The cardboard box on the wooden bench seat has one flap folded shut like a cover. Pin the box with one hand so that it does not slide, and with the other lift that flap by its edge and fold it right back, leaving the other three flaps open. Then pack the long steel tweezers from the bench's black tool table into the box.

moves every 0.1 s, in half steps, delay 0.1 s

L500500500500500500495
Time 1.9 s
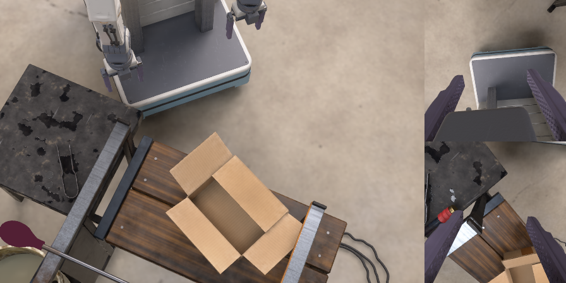C571 R456873424500600500593500537080e456736422 L540868465500600500407500463080e540731460

R514502486504496501500 L500502488494506497500
R536506465508490501500 L499506469487514494494
R555508446512488500500 L499510443474528488500
R567510438513490496497 L499514419462540484495
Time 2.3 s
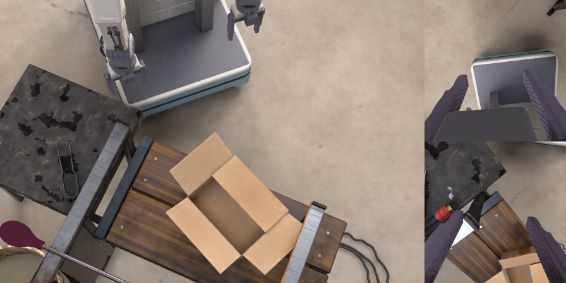C571 R459874421499600503592499540080e458737422 L540868462502600495405500467070e539731460

R570508434513492492500 L497514406455548480500
R574506433512494488500 L498514404453552478495
R576502433510496486500 L495512410451554478500
R576502435509498483497 L494512416449554477495
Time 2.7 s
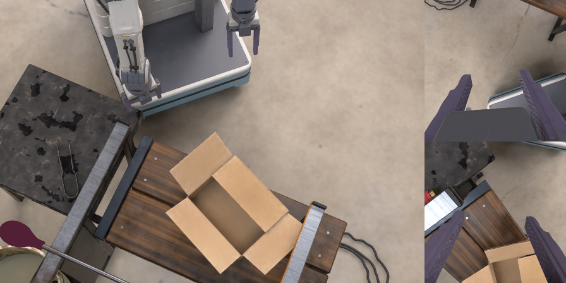C571 R471875410503599511590492544077e466740420 L540871447509595469400507494060e533737456

R577500436509500481500 L493512422449552477500
R577500436508498477500 L490510425449552477495
R578498434508498477500 L489508429451552478500
R578498434506498475500 L489506431451554478494
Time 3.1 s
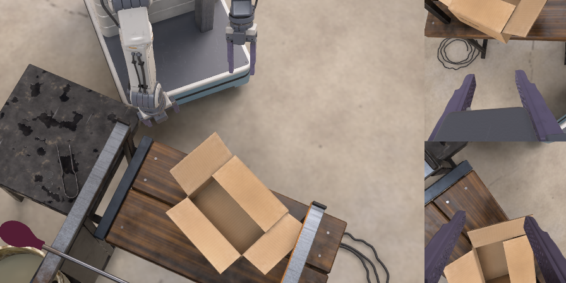C571 R485875399514598516588480544074e470745418 L539873433507580440405524521050e531750449

R578496434504498474500 L488506435449554477500
R577496436503498472497 L490506440449552479495
R578494434501496472500 L487506443449552479500
R578492434501496470500 L487506443449552479497
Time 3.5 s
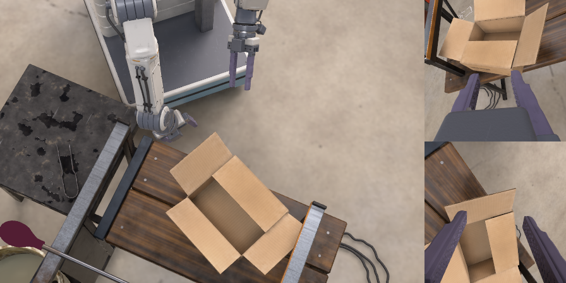C571 R499875388528594520583466544071e472753415 L537874422494559420420545539039e539767443

R578492432499494469500 L487506445449554477500
R576490431497492469500 L487506445451554478500
R575490429493492468500 L489506445451554478500
R573490429491490468500 L489506445451554478500
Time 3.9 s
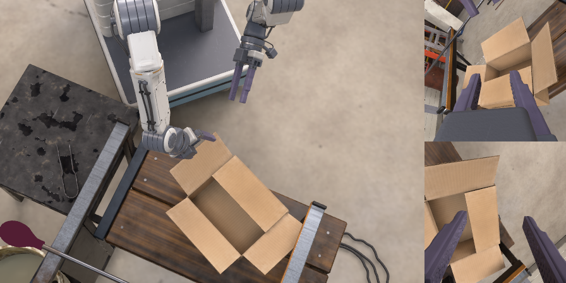C571 R512873376543588521574452548071e473763412 L535875412473536411442568545036e555782443

R565492436488492472500 L490506450455550480500
R556492444490492476500 L491506456462542484500
R539494462491494482500 L493504468474530488500
R522496479
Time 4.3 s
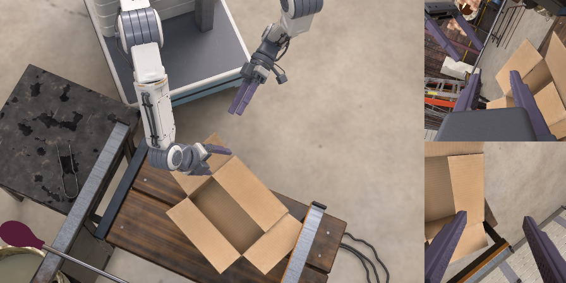C571 R523872366556581519562444554071e474774410 L533876404452518414462584538036e567792447

L499500494494506497500
L500500500
hold
hold
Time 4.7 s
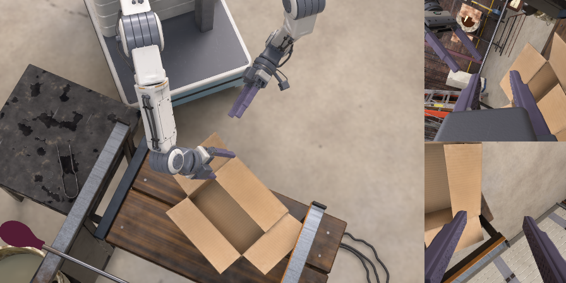C571 R525872364558579519560443556071e474778410 L533877402448515416466587536036e569794447

R498502500 L500504500
R498512500e500512500 L500512500e500510500
R500524500e500526500 L500524500e500524500
R500540500e500540500 L500538500e502536500
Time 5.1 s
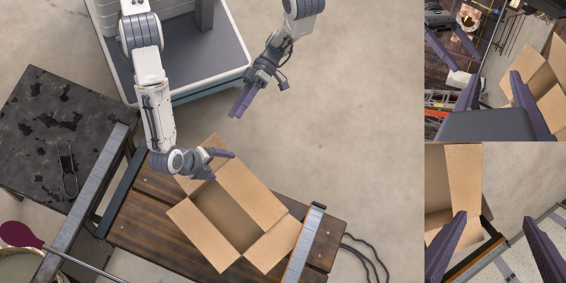C571 R525873364558579519560443556071e474778410 L533878402448515416466587537036e569795447

R500550500e500550500 L500550500e500548500
R500560500e500562500 L500560500e500560502
R500562500e500564500 L500562500e500562502
R500558500e500558500 L500558500e500558500
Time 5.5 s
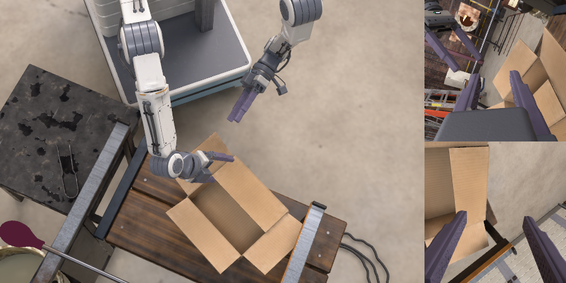C571 R525882364558579519560443556071e474786410 L533887402448515416466587537036e569803448

R500556500e500556500 L500556500e500556500
R500556500e500556500 L500556500e500554500
R500554500e500556500 L500556500e500554500
R500552500e500554500 L500554500e500554500
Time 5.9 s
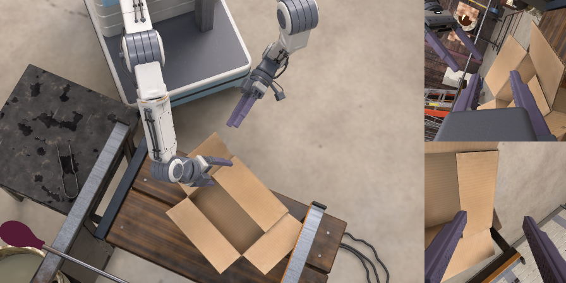C571 R525892364558579519560443556071e474797410 L533897402448515416466587537036e569813448

R500552500e500554500 L500554500e500554500
R500556500e500556500 L500556500e500554500
R500556500e500556500 L500554500e500554500
R500554500e500554500 L500552500e500552500
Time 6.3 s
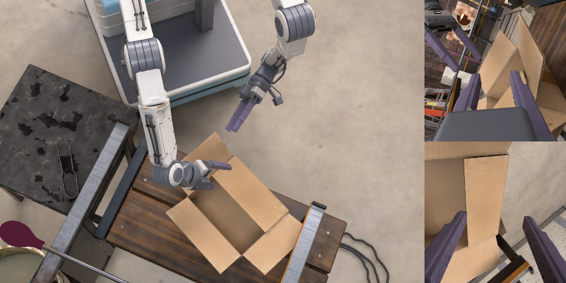C571 R525901364558579519560443556071e474806410 L533906402448515416466587537036e569823448

R500552500e500552500 L500552500e500550500
R500550500e500550500 L500550500e500550500
R500550500e500550500 L500550500e500550500
R500548500e500548500 L500548502e502548500
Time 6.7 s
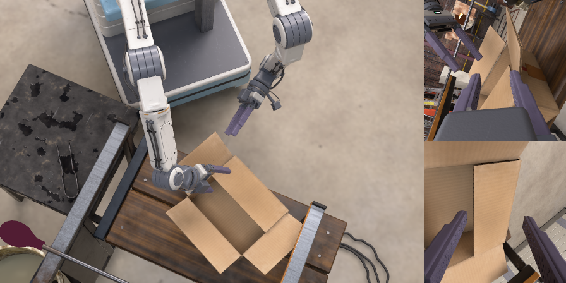C571 R525911364558579519560443556071e474815410 L533915402448515416466587537036e569832448

R500544500e500546500 L500544502e502544500
R500536500e500538500 L500536500e502536498
R500524500 L500524500
L500512500
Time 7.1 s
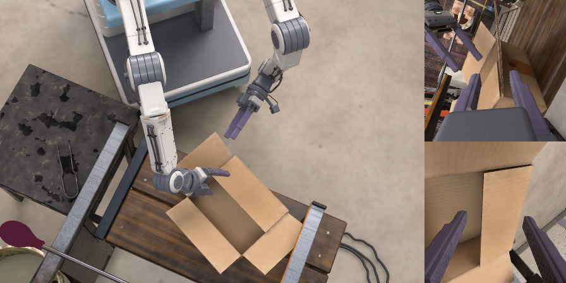C571 R525918364558579519560443556071e474823410 L533923402448515416466587537036e569840448

hold
hold
hold
hold
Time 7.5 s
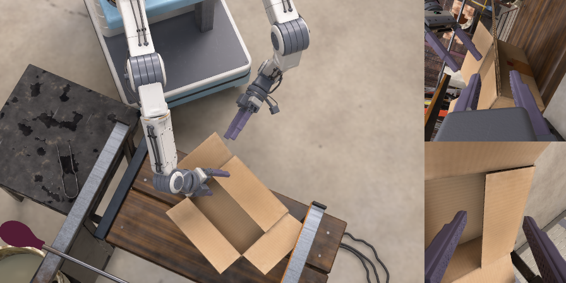C571 R525919364558579519560443556071e474825410 L533924402448515416466587537036e569841448

R515520509 L490508484500502500500
R532540515500502500500 L479514466500502500497
R547560522 L466518446
R551562521 L460514437500500500490
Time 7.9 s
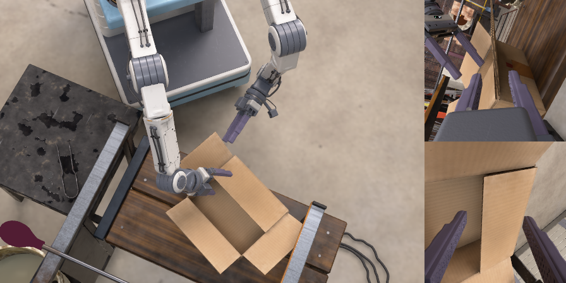C571 R528923366558579518560443555071e476826410 L531925399448515416466587537033e567842447

R548554518 L461510443
R542542515 L469506454
R527526510 L482504475
hold
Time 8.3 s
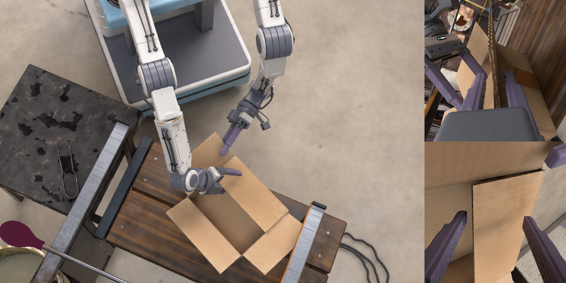C571 R536931369558579518561443555071e481835412 L525927389447515416466587537023e559844445

hold
hold
L500500500500500500476
hold
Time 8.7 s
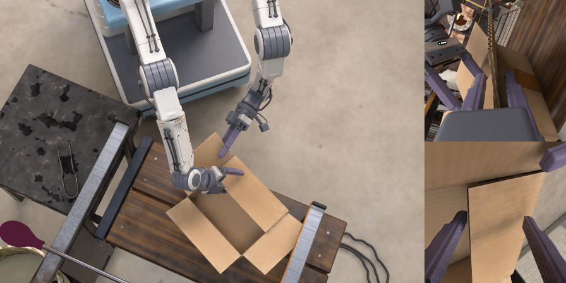C571 R537932369558579518561443555071e482836412 L525927389448515416466587537023e557844445

hold
hold
L500502500
L500504500
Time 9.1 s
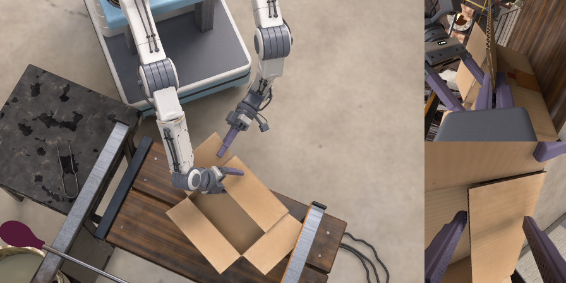C571 R537932369558579518561443555071e482836412 L525927389448515416466587537002e557844445

hold
L500504500
hold
hold
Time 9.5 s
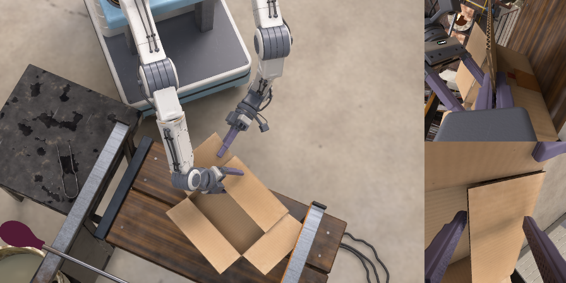C571 R537932369558579518561443555071e482836412 L525927389447515416466587537002e557844445

hold
hold
R504486503
R509472506500498500493
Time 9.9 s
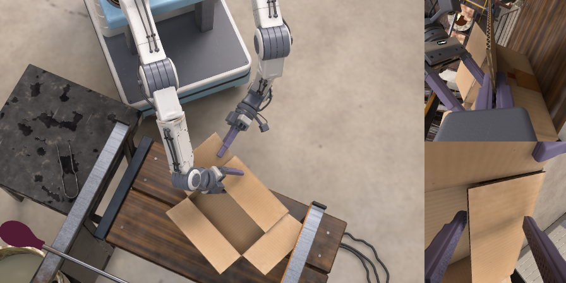C571 R537932369558579518561443555071e482836412 L525927389447515416466587537002e557844445

R509456506
R507452507500498500475
R507450509 L498502500
R509452510502500498481
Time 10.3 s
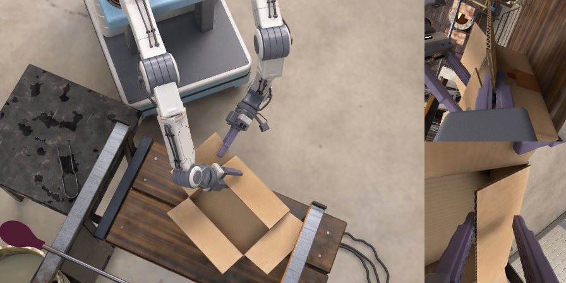C571 R538925370558579518560443556045e482829412 L525927389448515416466587536002e557845445

R509454508
R513458510502500500488
R512466512
R514474512498500502486
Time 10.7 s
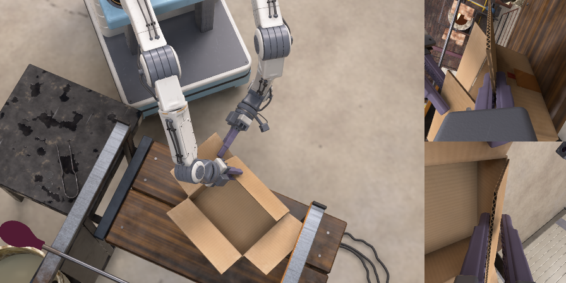C571 R540918372558579519560442555014e483821413 L525927388448515416466587536002e557844445

R514482512490500511500
R516484513480500523500
R521484518472500532500
R521484520470500534522
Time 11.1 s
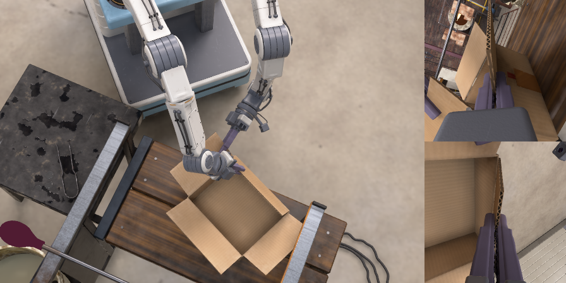C571 R542915374551585512565452559002e487813415 L525927388448515416466587536002e557844445

R521486520470500534500
R525486522472500532533
R536488540480500521500
R549486557490500511500
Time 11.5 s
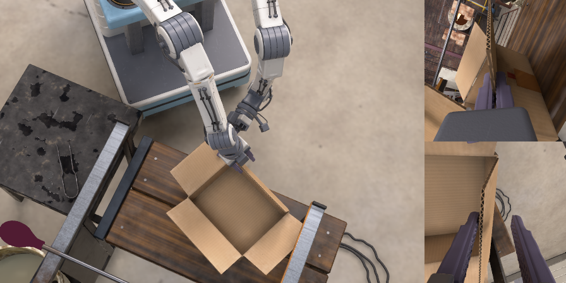C571 R546912378534594496572477566040e496802424 L525927388448515416466587536002e557844445

R549490561
R544498550
R540506539
R539512535
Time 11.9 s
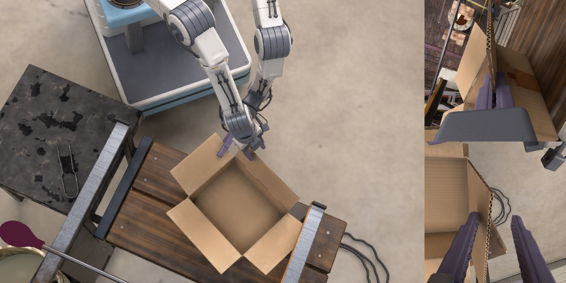C571 R554911387531595493572481566040e502797430 L525927388448515416466587536002e557844445

R537518532
R534524530
R532530530
R528534527
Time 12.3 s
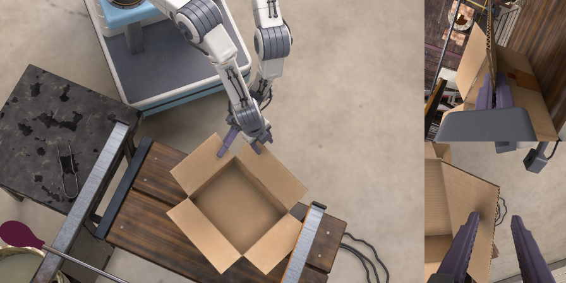C571 R560914393531595494572481566040e507799433 L525927388448515416466587537002e557844445

R523530520
R516520513
R505492505
R498470498
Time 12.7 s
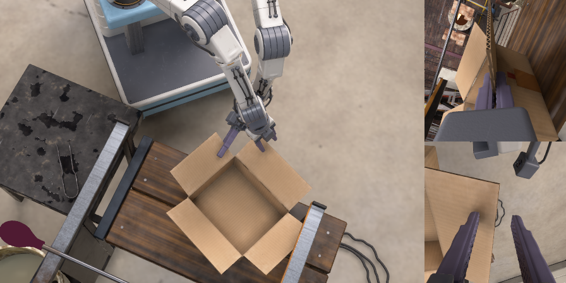C571 R564919396531595494572481566041e510803434 L525927389448515416466587536002e558844445

R496466497
hold
hold
hold
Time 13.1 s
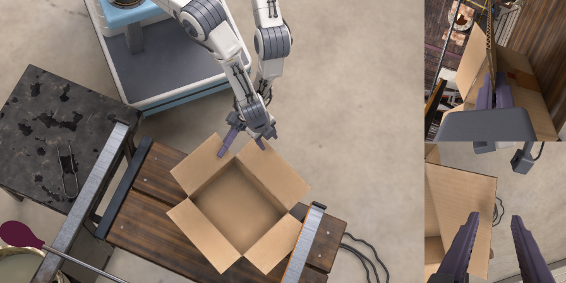C571 R563914396531595494572481566040e509799435 L525927388448515416466587537002e557844445

L500504500
hold
hold
R473486504504506503503 L500502502500500498534
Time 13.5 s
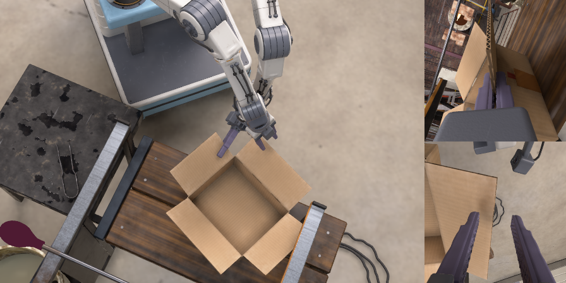C571 R563914396531595494572480566040e509799435 L525927388448515416466587537002e557844445

R444468509508514503505
R407446513514526502500 L503502507
R384434517518534503503 L507496509
R369430517518540501500 L513496518
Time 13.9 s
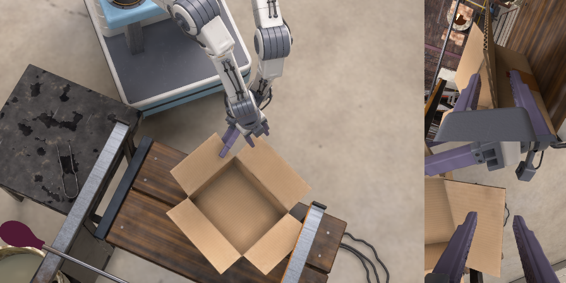C571 R553908397530595495579478558048e505793435 L525928389448515416467587537036e557844445

R364428516518546501500 L519492530502500500500
R362430512516550499500 L530492552507500497500
R361432507517556497505 L539490569513500492500
R360436503517562493500 L541494582527500484500
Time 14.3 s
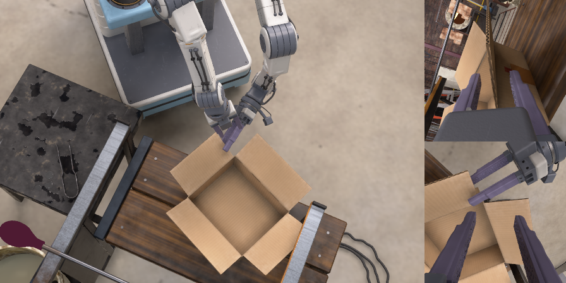C571 R530896399529596497591473532053e490777437 L529926395448518416467586539036e561843445

R358440499515566492500 L536498587538500476500
R355448494514570490500 L527500592546502469500
R354456490514576488505 L521502595548502467500
R350464485514582486500 L516502590543502471500
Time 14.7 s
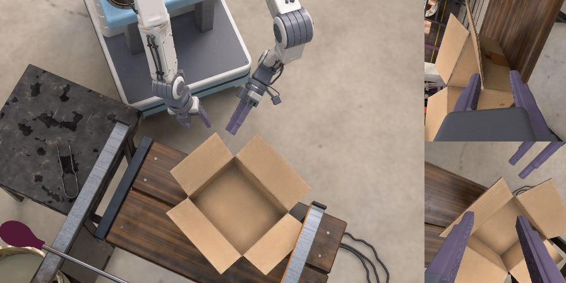C571 R505886398533594493594467492058e474766441 L534926410452543423479579557036e569829447

R351472483514586486503 L510502575536500478500
R349484479513588484500 L506500550523500485500
R349496479513590482500
R348508477513594480500
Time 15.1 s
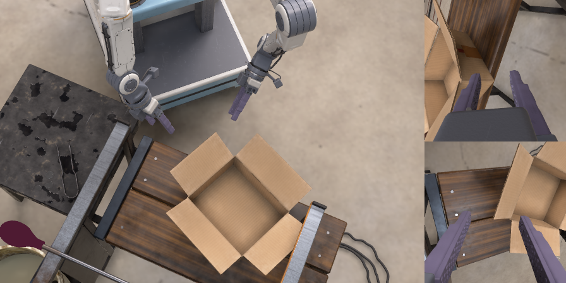C571 R479881394536592483574461444061e458761444 L536926422459562433488569571036e568816448

R348518477514594478505
R349530479514596476500
R351540480514596474503
R355552480512596474500
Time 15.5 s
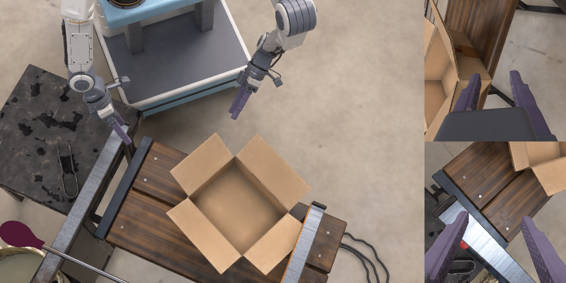C571 R453885390536589471526461412069e443763443 L536926423459563434489568572036e568815448

R360564479513596472500
R367576480511594469500
R374588479511594467500
R384600481509594467500
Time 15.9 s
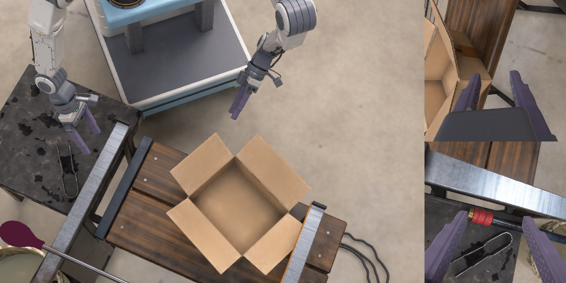C571 R429896386531586459467469411069e426772438 L536926423459563434489568572036e568815448

R392610480509594467500
R406622480508594467500
R422628481508590467500
R446620485505580470500
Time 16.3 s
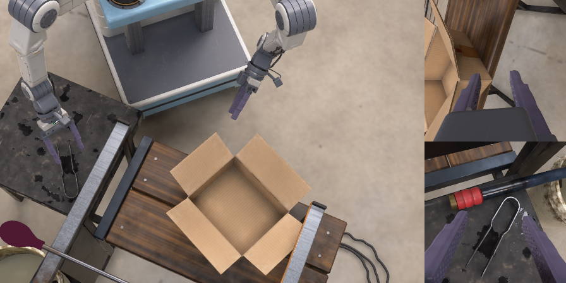C571 R411915382523583449420486442069e411789432 L536926423459563434489568572036e568815448

R465600488504564476500
R483564493502540486500
hold
R498508498
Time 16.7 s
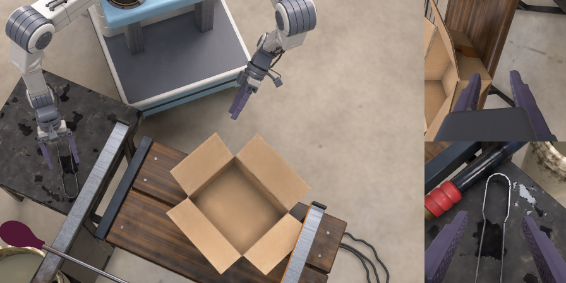C571 R405931381515582445404500474069e405807428 L536926423459563434489568572036e568815448

hold
hold
R504520490
R505540481502502500497
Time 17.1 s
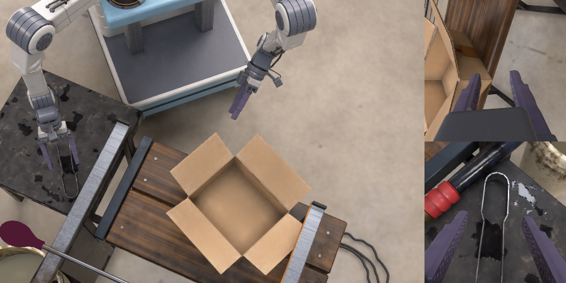C571 R405932380514582444403500474069e405808428 L536926423459563434489568572036e568815448

R508564467
R508570461
R508566463500500500500
R507552469
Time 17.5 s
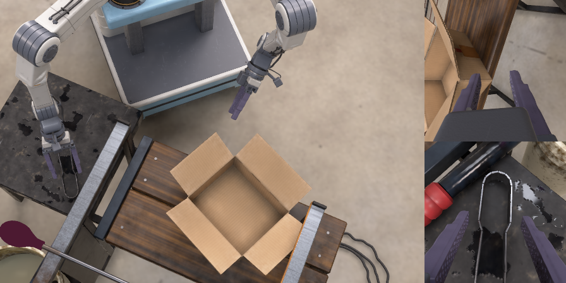C571 R407942375514582445403500475066e407817424 L536926423459563434489568572036e568815448

R505530481
R504514490500500500497
hold
R500500500500500500460
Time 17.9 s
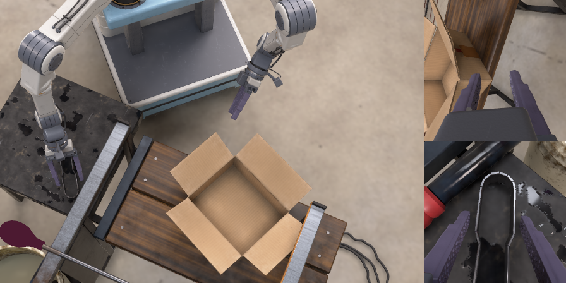C571 R407948372514582445403500475063e409824422 L536926423459563434489568572036e568815448

R500500500500500500460
R500500502500500500490
R500500502500500500490
R500500500500500500490
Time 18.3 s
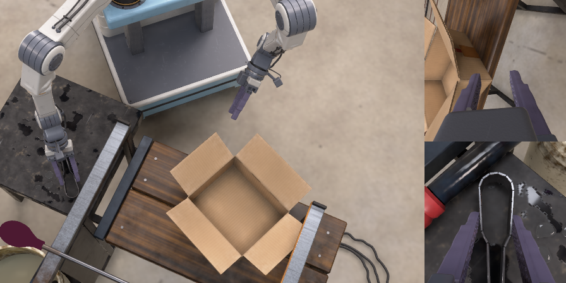C571 R407948372514582445403500475040e409824422 L536926423459563434489568572036e568815448

R500500500
hold
hold
hold
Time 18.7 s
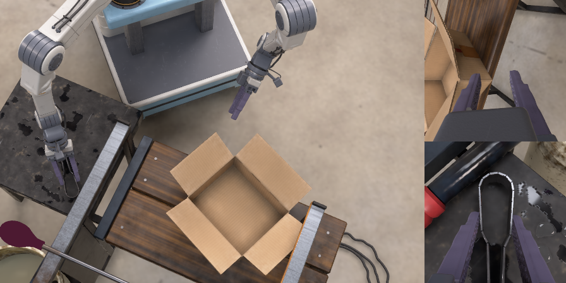C571 R407948372514582445403500475040e409824422 L536926423459563434489568572036e568815448

hold
R491470507498502500500
R482438511498506502500
R473394516498508502500 L500500500
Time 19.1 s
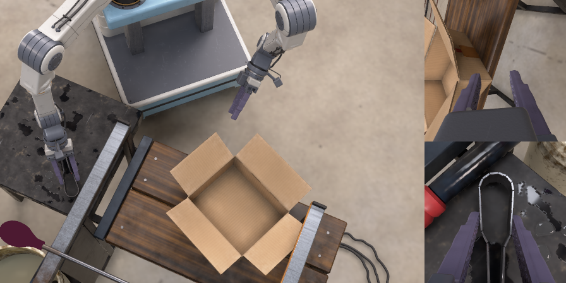C571 R407946372514582445403500476040e408823422 L536926423459563434489568572036e568815448

R473366516498508502500
R482350511495506503500
R495344503493502503500
R520348491491498505500
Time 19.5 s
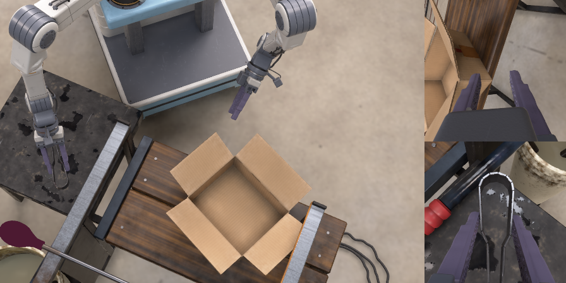C571 R403923375510581442402498480040e408804427 L536926423459563434489568572036e568815448

R541352483491492503500
R573366474491486503500
R594382469494482501500
R619404467496478499500
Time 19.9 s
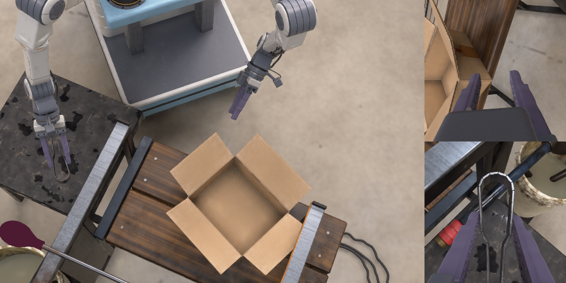C571 R411898372511578439403495476040e417783433 L536926423459563434489568572036e568815448

R633424467498474498500
R645444469501472496500
R651460472503470494500
R654474477505470495500
